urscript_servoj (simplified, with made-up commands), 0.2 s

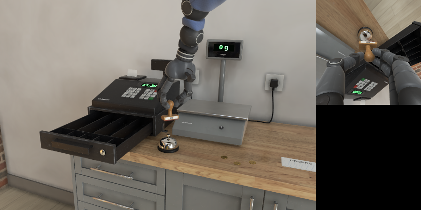R joints -30 111 7 98 -42 13 24, 718 -706 196, 32 11 -94, -2 99 11, 20, tips 0 -22 176, 15 19 177, -15 22 178. Torso joints 859. Camera -149 -296 446, 89 -37 -26, -38 -93 1
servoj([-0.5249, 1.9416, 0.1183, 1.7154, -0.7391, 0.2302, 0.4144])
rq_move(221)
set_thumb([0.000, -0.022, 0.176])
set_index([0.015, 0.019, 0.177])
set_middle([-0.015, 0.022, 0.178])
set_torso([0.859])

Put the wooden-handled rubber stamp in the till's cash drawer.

servoj([-0.6103, 1.9987, 0.1628, 1.6889, -0.6776, 0.3123, 0.3096])
rq_move(246)
set_thumb([0.000, -0.009, 0.171])
set_index([0.015, 0.011, 0.175])
set_middle([-0.015, 0.010, 0.174])
